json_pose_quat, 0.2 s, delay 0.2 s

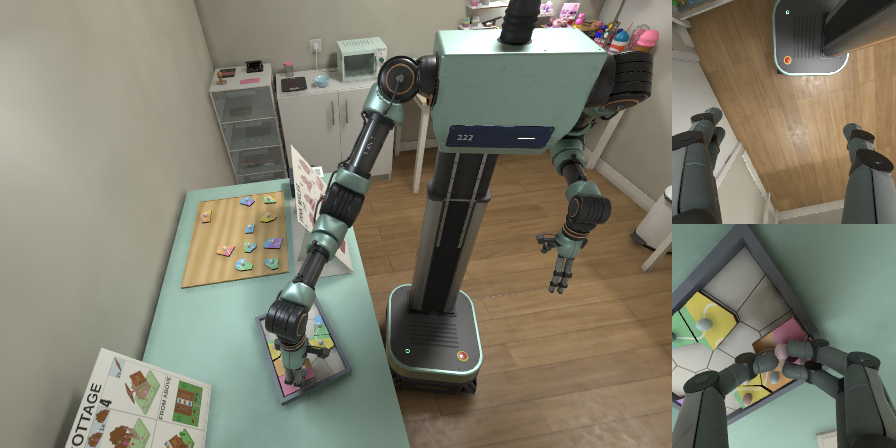R 536 -448 55, 0 0 -100, 100 -5 0, 4, tips 0 -14 130, 12 10 131, -12 5 129. L 173 243 85, 0 -3 -100, -100 7 0, 126, tips 0 75 145, 12 -74 147, -12 -74 147. Base. Camera 902 -264 930, -71 -13 -69, -13 99 -5
{"right": {"position": [0.536, -0.448, 0.055], "rotation": [0.001, 0.725, 0.689, 0.002], "gripper": 0.004, "thumb": [0.000, -0.014, 0.130], "index": [0.012, 0.010, 0.131], "middle": [-0.012, 0.005, 0.129]}, "left": {"position": [0.173, 0.243, 0.085], "rotation": [0.013, 0.683, -0.730, 0.010], "gripper": 0.126, "thumb": [0.000, 0.075, 0.145], "index": [0.012, -0.074, 0.147], "middle": [-0.012, -0.074, 0.147]}, "base": [0.000, 0.000, 0.000]}

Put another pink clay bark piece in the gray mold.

{"right": {"position": [0.535, -0.448, 0.045], "gripper": 0.000, "thumb": [0.000, -0.012, 0.128], "index": [0.012, 0.004, 0.129], "middle": [-0.012, 0.005, 0.130]}}
